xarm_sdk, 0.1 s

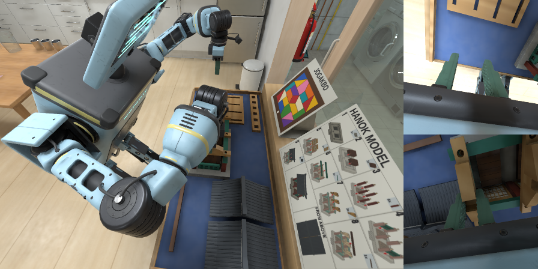R 469 -63 984, 0 0 -100, -15 99 0, 18. L 402 363 1033, 0 0 -100, 15 -99 0, 39. Base. Camera 549 -438 1506, -18 62 -76, 96 27 -1
right.set_servo_cartesian([468.8, -62.5, 984.3, -179.8, 0.0, -171.4])
right.set_gripper_position(136)
left.set_servo_cartesian([401.9, 362.8, 1032.9, -179.9, -0.2, 8.6])
left.set_gripper_position(299)
base.move(0.0, 0.0, 0.0)

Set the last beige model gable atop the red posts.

right.set_servo_cartesian([468.8, -61.6, 980.3, -180.3, 0.0, -171.4])
right.set_gripper_position(0)
base.move(0.0, -0.2, 0.0)
